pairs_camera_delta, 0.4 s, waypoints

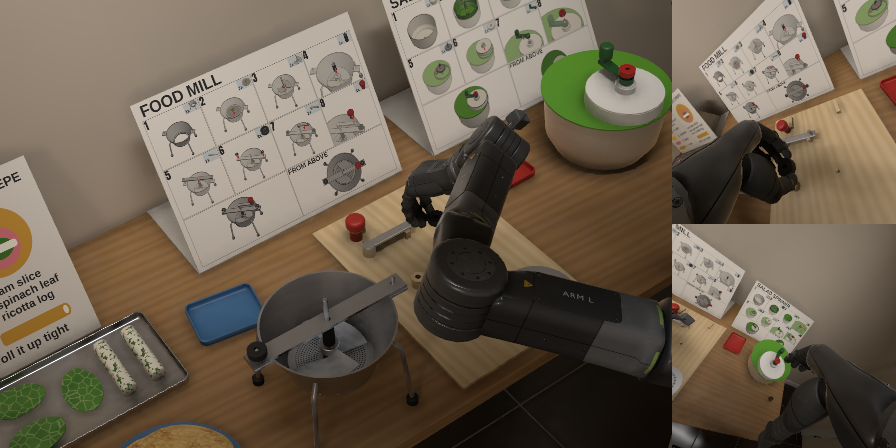R 512 -283 1548, 6 72 70, -41 -62 67, 96, tips 15 -12 123, 21 106 124, 4 106 125, -13 107 122, -28 104 102. L 159 -15 1757, 6 71 70, 82 37 -44, 21, tips 16 -29 124, 22 -64 125, 4 -65 125, -12 -59 122, -28 -61 110. Base. Camera 1350, -6 -71 -70

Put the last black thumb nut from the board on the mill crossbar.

R: position x=+0 y=+0 z=+0 rotation rx=+0.1 ry=+0.0 rz=+0.0 | L: position x=-30 y=+11 z=-78 rotation rx=-2.0 ry=-18.4 rz=-18.2 grip=-14 thumb thumb_x=+1 thumb_y=-11 thumb_z=-3 index index_x=+0 index_y=+7 index_z=-2 middle middle_x=+0 middle_y=+4 middle_z=-2 ring ring_x=+0 ring_y=+0 ring_z=+0 little little_x=+0 little_y=+0 little_z=+0 | base forward=+0 left=+0 turn_left=+0.0
